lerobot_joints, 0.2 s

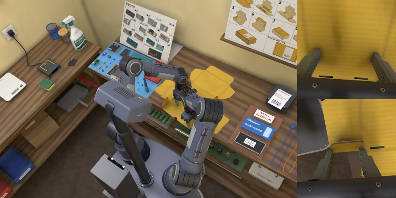R joints -27 39 6 110 -30 46 -26, 378 -17 38, 0 0 -100, 99 -14 1, 44. L joints -7 45 7 94 -33 51 -64, 493 117 15, 0 0 -100, -99 16 0, 90. Torso joints 448. Base. Camera -317 -519 1511, 38 44 -81, 60 -79 -15
{"right_j1.pos": -26.6, "right_j2.pos": 38.9, "right_j3.pos": 6.2, "right_j4.pos": 110.4, "right_j5.pos": -30.1, "right_j6.pos": 45.8, "right_j7.pos": -26.0, "right_grip.pos": 40, "left_j1.pos": -7.1, "left_j2.pos": 44.5, "left_j3.pos": 7.4, "left_j4.pos": 94.3, "left_j5.pos": -32.7, "left_j6.pos": 50.9, "left_j7.pos": -63.6, "left_grip.pos": 82, "t1.pos": 447.6, "forward.pos": 0.0, "left.pos": 0.0, "turn_left.pos": 0.0}

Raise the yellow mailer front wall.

{"right_j1.pos": -25.7, "right_j2.pos": 37.6, "right_j3.pos": 6.4, "right_j4.pos": 111.0, "right_j5.pos": -29.8, "right_j6.pos": 46.5, "right_j7.pos": -27.2, "right_grip.pos": 69, "left_j1.pos": -6.9, "left_j2.pos": 45.6, "left_j3.pos": 6.9, "left_j4.pos": 94.7, "left_j5.pos": -33.3, "left_j6.pos": 49.5, "left_j7.pos": -63.3, "left_grip.pos": 82, "t1.pos": 446.7, "forward.pos": 0.0, "left.pos": 0.0, "turn_left.pos": 0.0}
